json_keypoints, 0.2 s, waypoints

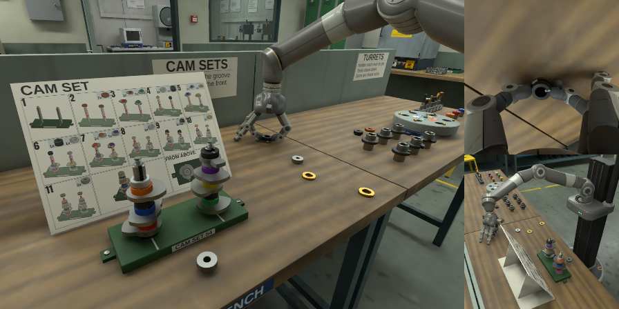R 762 -191 12, 1 1 -100, 83 55 2, 30, tips 0 -29 159, 30 106 171, 0 24 158, -30 109 169. Camera 206 516 362, 65 -63 -43, -68 -73 3
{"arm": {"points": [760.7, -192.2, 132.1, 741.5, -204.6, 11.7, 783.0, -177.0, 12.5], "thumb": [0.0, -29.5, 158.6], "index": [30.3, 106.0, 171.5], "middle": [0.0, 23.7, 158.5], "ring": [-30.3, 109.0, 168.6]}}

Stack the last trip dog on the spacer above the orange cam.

{"arm": {"points": [759.6, -190.7, 163.1, 747.6, -198.1, 42.8, 774.9, -180.0, 43.4], "thumb": [0.0, -13.0, 150.4], "index": [30.3, 109.5, 168.7], "middle": [0.0, 1.8, 148.6], "ring": [-30.3, 97.0, 174.9]}}
